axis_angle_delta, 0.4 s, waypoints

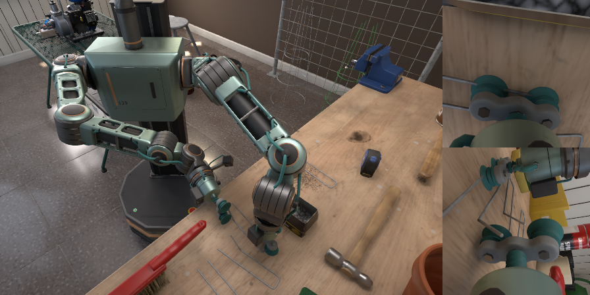R 611 326 37, 83 53 -16, 14 7 99, 40. L 660 421 -10, 1 0 -100, 79 62 1, 40. Camera 977 326 614, -72 -2 -69, -2 100 0

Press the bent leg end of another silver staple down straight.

right position: -0.2 0.0 -1.7; rotation: 0.50 -0.86 -0.07 3.5
left position: 0.1 0.0 -1.3; rotation: -0.15 0.99 -0.01 0.5
